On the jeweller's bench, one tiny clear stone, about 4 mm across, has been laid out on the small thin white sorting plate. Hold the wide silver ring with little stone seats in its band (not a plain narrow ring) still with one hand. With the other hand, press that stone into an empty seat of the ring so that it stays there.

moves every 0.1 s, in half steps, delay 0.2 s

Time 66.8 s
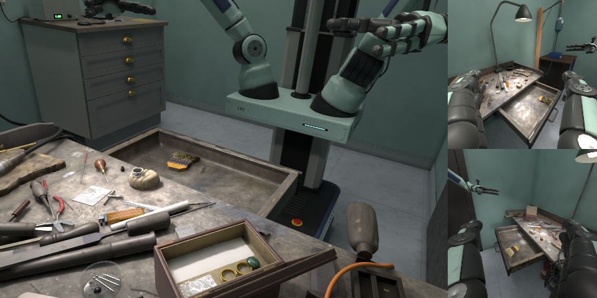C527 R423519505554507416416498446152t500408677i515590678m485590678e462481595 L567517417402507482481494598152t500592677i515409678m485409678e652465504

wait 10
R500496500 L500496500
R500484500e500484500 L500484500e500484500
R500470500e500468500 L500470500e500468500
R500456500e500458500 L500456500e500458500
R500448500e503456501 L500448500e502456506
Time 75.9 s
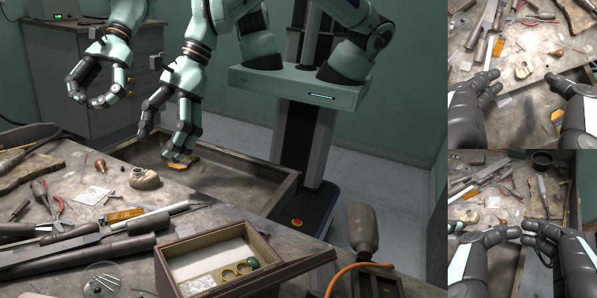C527 R425566422477573436406500534000t500490659i515507660m485507660e486466526 L470575395464588467432500573080t500553677i515450678m485450678e549489484

Rt500511492i500490494m500490494 L489536493t500496500
Rt500516488i500486491m500486491 L488536492t500496500
Rt500512492i500490494m500490494 L488536490500502500500t500496499i500504499m500504499
Rt500505497i500496498m500496498 L488536490t500500499i500501500m500501500
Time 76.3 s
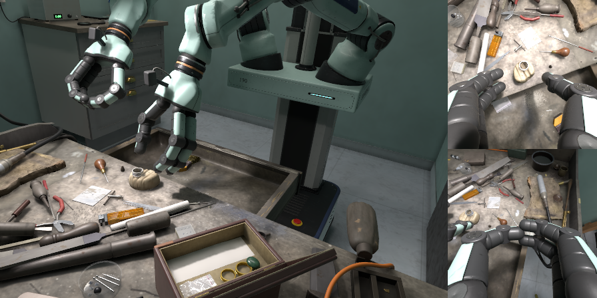C527 R425566422477573436406500534000t500494656i515503658m485503658e486466526 L467582394465588468433500574073t500549677i515454678m485454678e548497481

Rt500501499i500499499m500499499 L490530491t500499500
Rt500499500i500501500m500501500 L491520493
Rt500497501i500503501m500503501 L496510495t500499500i500499500m500499500
L499504498
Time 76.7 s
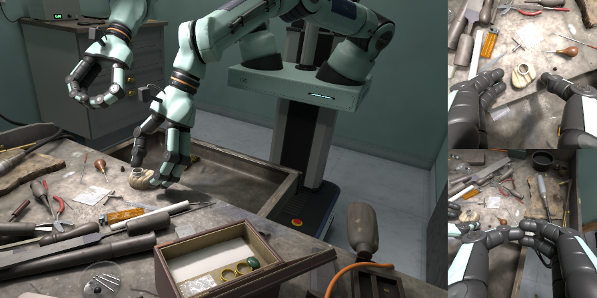C527 R425566422477573436406500534000t500492656i515504658m485504658e486466526 L465588392465588468433500574070t500547677i515455678m485455678e547506478

Rt500498501i500502501m500502501
Rt500499501
Rt500504499i500497499m500497499
Rt500511494i500491495m500491495
Rt500516489i500486491m500486491
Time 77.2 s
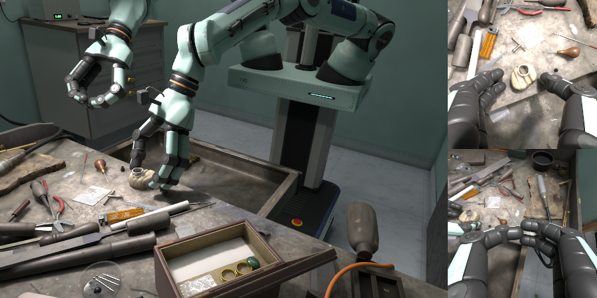C527 R425566422477573436406500534000t500492657i515505659m485505659e486466526 L465589392465588468433500575070t500547677i515454678m485454678e547506478

Rt500512492i500490494m500490494 Lt500498500i500503500m500502500
Rt500504497i500496498m500496498 L500500500499500496500t500494500i500506500m500506500
Rt500501499i500499499m500499499 L498500501498500494500t500491500i500509500m500509500
Rt500498500i500501500m500501500 L496500501497500493500t500489500i500511500m500511500
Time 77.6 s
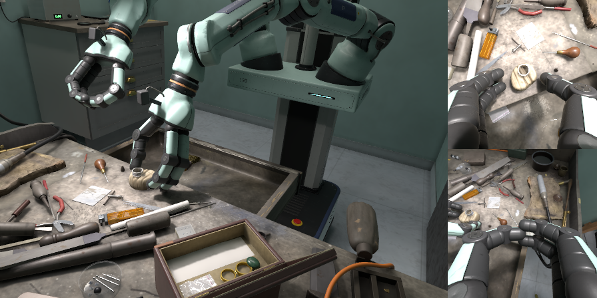C527 R425566422477573436406500534000t500494655i515503658m485503658e486466526 L465589392467589468433502574063t500544677i515458678m485457678e547507478

Rt500496501i500503501m500503501 L496500501496500491500t500499500i500501500m500501500
Rt500496502i500503502m500503502 L499502503496500491500t500495499i500504499m500504499
Ri500503501m500503501 Lt500492498i500507499m500507499
Rt500500501i500501500m500501500 L498500501499500498500t500488497i500509498m500509498
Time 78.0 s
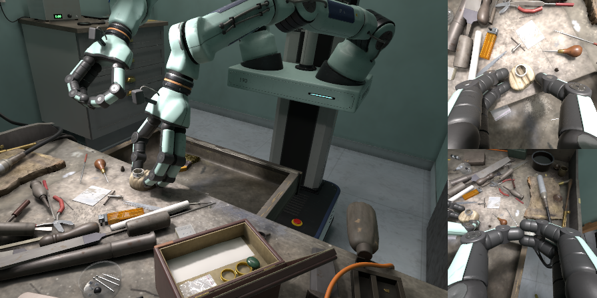C527 R425566422477573436406500534000t500490656i515506659m485506659e486466526 L465589392472590466434507574052t500538677i515463678m485463678e545512478

Rt500508495i500494496m500494496 Lt500491498
Rt500515491i500488493m500488493 L500500500t500491498i500507499m500507499
Rt500515489i500487492m500487492
Rt500509494i500492495m500492495
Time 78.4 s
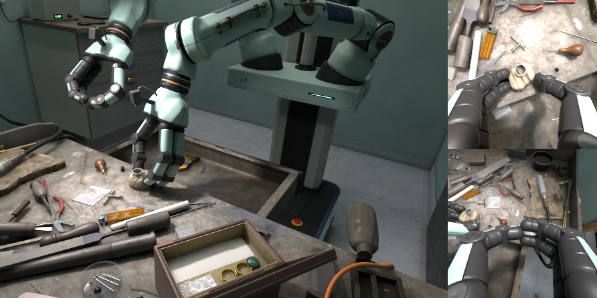C527 R425566422477573436406500534000t500494655i515503657m485503657e486466526 L464589392472590466434508574045t500534676i515467678m485466678e545513478

Rt500505497i500495498m500495498
Rt500501499i500499499m500499499
Rt500498501i500502501m500502501
Rt500495502i500504502m500504502
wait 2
Rt500504498i500497498m500497498 L500498500
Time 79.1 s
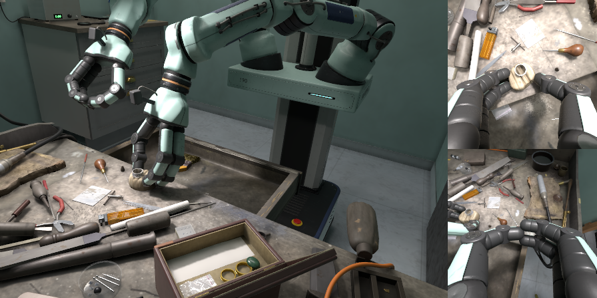C527 R425566422477573436406500534000t500489657i515507659m485507659e486466526 L464589392472590466434508574045t500534676i515467678m485466678e545512478

Rt500511494i500491495m500491495 L501496502
Rt500517489i500486491m500486491 L503492501
Rt500512492i500490494m500490494 L501490504
Rt500507496i500494497m500494497 L501490504
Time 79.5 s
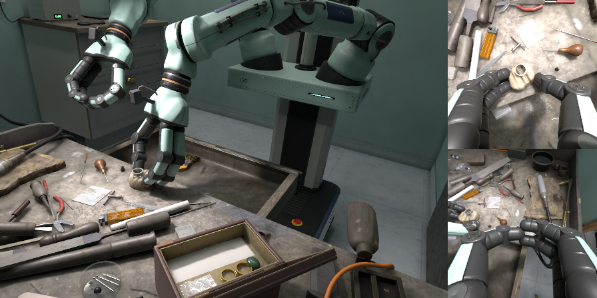C527 R425566422477573436406500534000t500494655i515503657m485503657e486466526 L465588392472590466434508574045t500534676i515467678m485466678e545511479

Rt500503499i500497499m500497499 L501490504
Rt500499500i500500501m500500501 L503490501
Rt500496501i500503501m500503501 L501492502
Rt500495502i500504502m500504502
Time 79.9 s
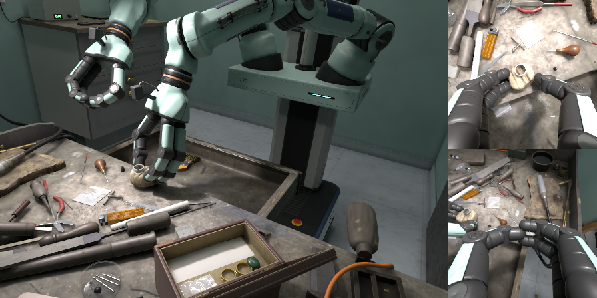C527 R425566422477573436406500534000t500493656i515504658m485504658e486466526 L465586393472590466434508574045t500534676i515467678m485466678e545509480

Ri500503501m500503501 L500498500
Rt500499501
Rt500507496i500494497m500494497
Rt500515491i500488493m500488493
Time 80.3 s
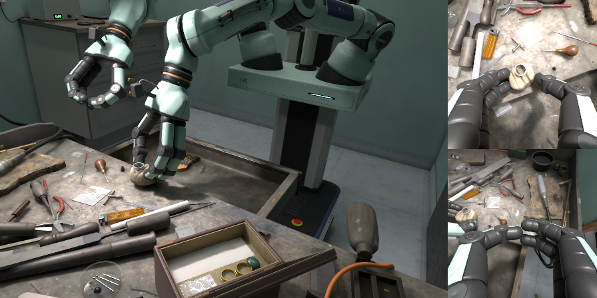C527 R425566422477573436406500534000t500489657i515507659m485507659e486466526 L465586393472590466434508574045t500534676i515467678m485466678e545509480

Rt500516489i500486491m500486491
Rt500512492i500490493m500490493
Rt500507495i500494496m500494496
Rt500503498i500497498m500497498
Rt500499500i500499500m500499500
R500502494t500497501i500502501m500502501 L506498504
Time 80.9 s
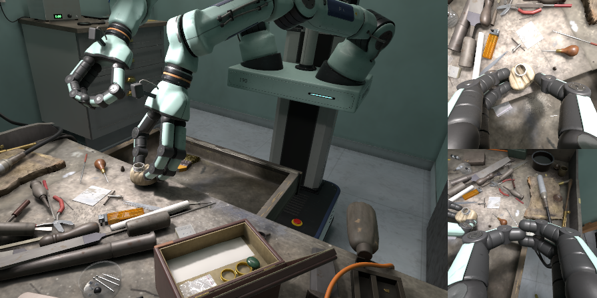C527 R425566422477573436406500534000t500494655i515504657m485504657e486466526 L465586393472590466434508574045t500534676i515467678m485466678e545509480

R500506477t500486504i500514502m500514502 L519498512
R502508461t500475504i500525503m500525503 L533496520
R506512449t500472503i500529502m500529502 L545496524
R511514443499502498500i500521501m500521501 L550496530
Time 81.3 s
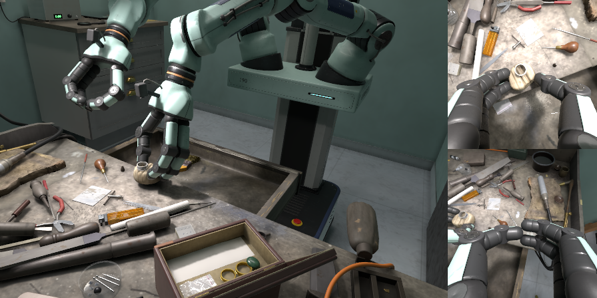C527 R426567416477573436406500534022t500476659i515520660m485520660e488469522 L470586396472590466434508574045t500534676i515467678m485466678e545500483

R514514441497502499500t500491500 L551496532
R519512442495502498500t500498500i500504500m500504500 L552498532
R526512443495502498500 L554500531
R532512448494502496500 L552504532
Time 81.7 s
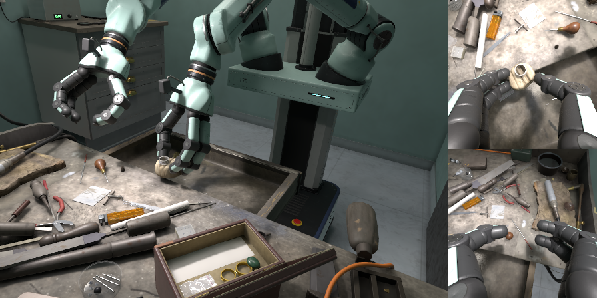C527 R429570404478573435406503535051t500462659i515536661m485536661e493479513 L481585402472590466434508574045t500534676i515467678m485466678e548485489

R536512448494502496500 L552510530
R537510450492502496500t500501500i500499500m500499500 L547518529
R539510449492502496500 L545526528
R537510450493502494500 L542536527
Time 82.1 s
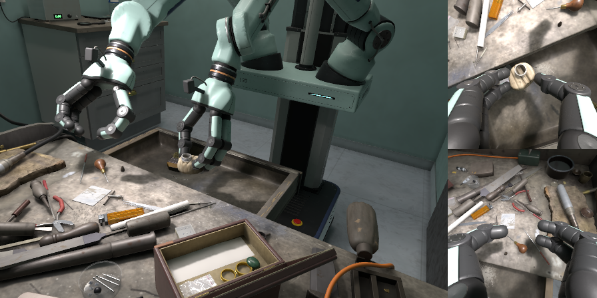C527 R437573392479571432407507536050t500463659i515536661m485536661e497487507 L491588409472590466434508574045t500534676i515467678m485466678e553475491

R537514450493502494500 L536542523
R535516451494502496500 L531548520
R536518453494500496500 L528550517
R533518456495500498500 L523546515
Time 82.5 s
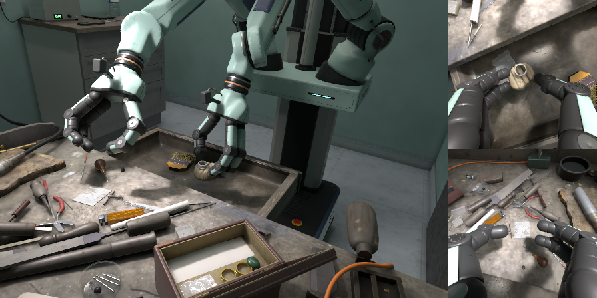C527 R444575383480569431408512537049t500463659i515535661m485535661e501496502 L498596413472590466434508574045t500534676i515467678m485466678e556473489

R522520468 L514538508
R513516482497500499500 L506526504
R504508492 L503512501
hold
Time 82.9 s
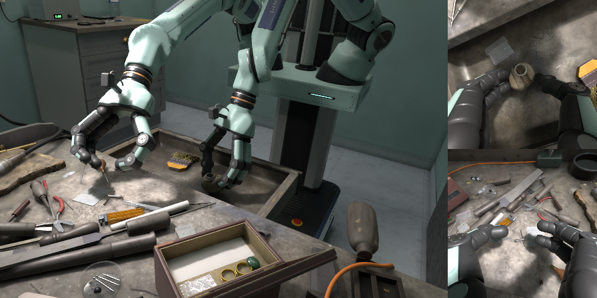C527 R449579376482568429408514537049t500463659i515535661m485535661e503504499 L501605415472590466434508574045t500534676i515467678m485466678e556475486

R500500500
hold
hold
L500502500
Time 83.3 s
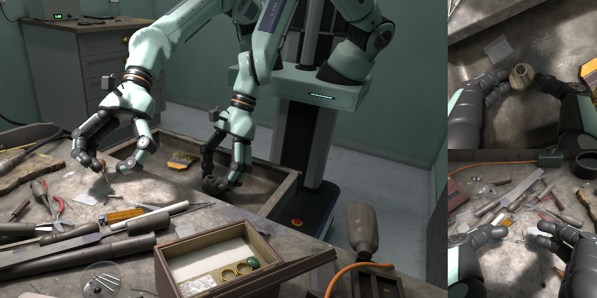C527 R449580376482568429408514537049t500463659i515535661m485535661e503504499 L501605415472590466434508574045t500534676i515467678m485466678e556476486

L500504500
L500506500
L500508500
L501508502
L500508500
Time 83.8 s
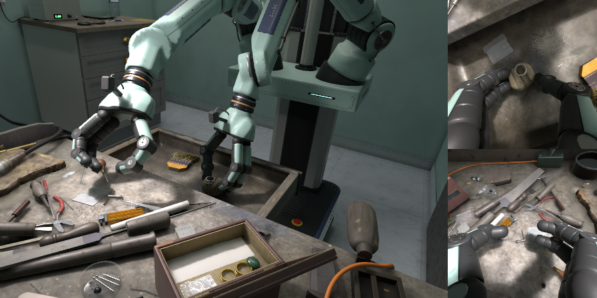C527 R449580376482568429408514537049t500463659i515535661m485535661e503504499 L501606415472590466434508574045t500534676i515467678m485466678e556477485

L500508500
L500508500
L500510500
L500498500
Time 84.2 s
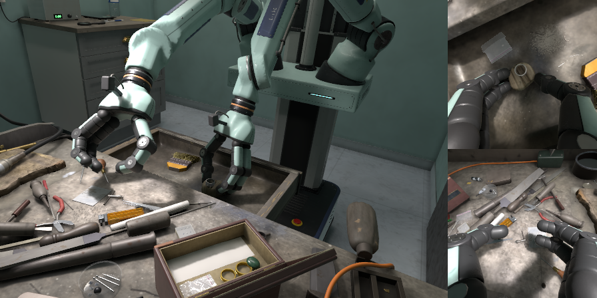C527 R449580376482568429408514537049t500463659i515535661m485535661e503504499 L501608415472590466434508574045t500534676i515467678m485466678e555477485

hold
L500500500
hold
hold
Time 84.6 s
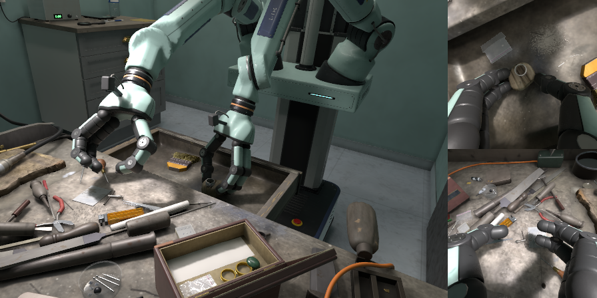C527 R449580376482568429408514537049t500463659i515535661m485535661e503504499 L501608415472590466434508574045t500534676i515467678m485466678e555477485

hold
Rt500500501i500501501m500501501 Lt500493499
Rt500496507i500504507m500504507 Lt500497499i500503499m500503499
Rt500494511i500506511m500506511 Lt500500499i500499500m500499500
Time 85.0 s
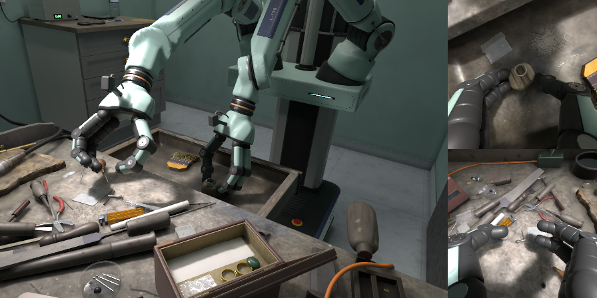C527 R449580376482568429408514537049t500463659i515535661m485535661e503504499 L501608415472590466434508574045t500534676i515467678m485466678e555477485

Rt500491514i500510515m500510515 Lt500501500
Rt500493511 Li500499500m500499500
Lt500501500i500499500m500499500
Ri500501502m500501502 Lt500502500i500498500m500498500
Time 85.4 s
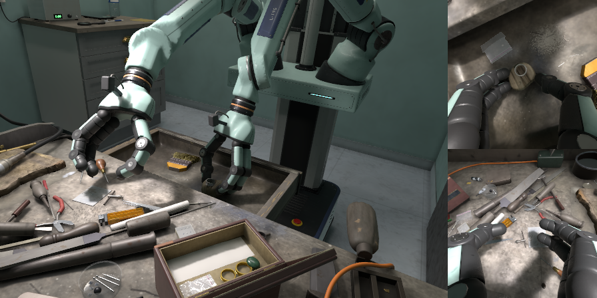C527 R449580376482568429408514537070t500454674i515546676m485546676e503504499 L501608415472590466434508574048t500536676i515466678m485465678e555477485

Lt500506500i500493500m500494500
Lt500509500i500490500m500491500
Rt500499500 Lt500508500i500491500m500492500
hold
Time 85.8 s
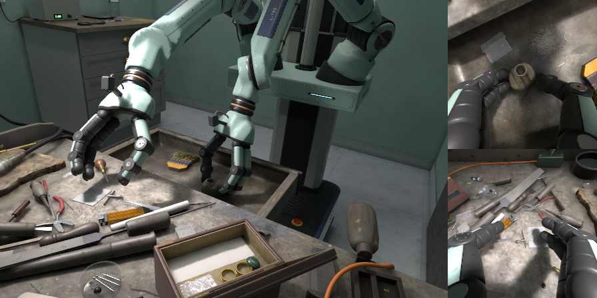C527 R449580376482568429408514537072t500453677i515547678m485547678e503504499 L501608415472590466434508574059t500541676i515460678m485460678e555477485

Lt500503501m500497500
hold
hold
hold
hold
